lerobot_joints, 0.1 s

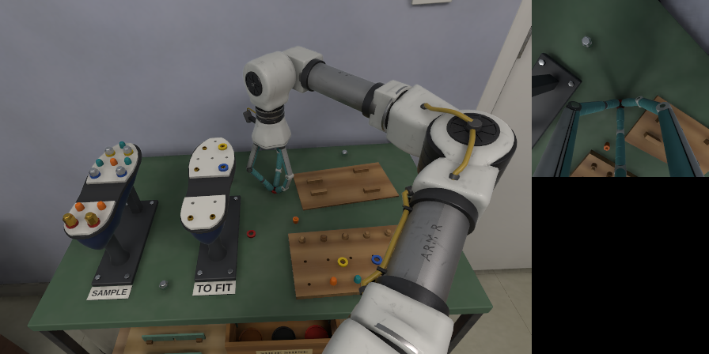R joints 124 40 -100 82 -79 91 -59, 677 -173 21, 0 0 -100, 17 -99 0, 7, tips 0 -9 198, 9 5 199, -10 6 199. Torso joints 125. Base. Camera 88 -177 590, 74 3 -67, -2 -100 -6
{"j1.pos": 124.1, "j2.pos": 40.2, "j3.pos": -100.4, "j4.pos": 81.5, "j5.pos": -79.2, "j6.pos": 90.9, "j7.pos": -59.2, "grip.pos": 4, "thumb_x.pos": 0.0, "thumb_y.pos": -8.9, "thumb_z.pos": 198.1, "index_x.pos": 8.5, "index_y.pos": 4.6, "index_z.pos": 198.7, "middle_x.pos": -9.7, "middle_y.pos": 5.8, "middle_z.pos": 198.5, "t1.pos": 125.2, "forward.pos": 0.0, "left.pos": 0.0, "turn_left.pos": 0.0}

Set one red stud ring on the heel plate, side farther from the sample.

{"j1.pos": 127.8, "j2.pos": 41.6, "j3.pos": -98.5, "j4.pos": 84.6, "j5.pos": -77.0, "j6.pos": 95.2, "j7.pos": -57.0, "grip.pos": 0, "thumb_x.pos": 0.0, "thumb_y.pos": 1.0, "thumb_z.pos": 194.3, "index_x.pos": -5.6, "index_y.pos": -3.4, "index_z.pos": 192.7, "middle_x.pos": 4.1, "middle_y.pos": -2.2, "middle_z.pos": 192.5, "t1.pos": 125.5, "forward.pos": 0.2, "left.pos": 0.1, "turn_left.pos": 0.0}
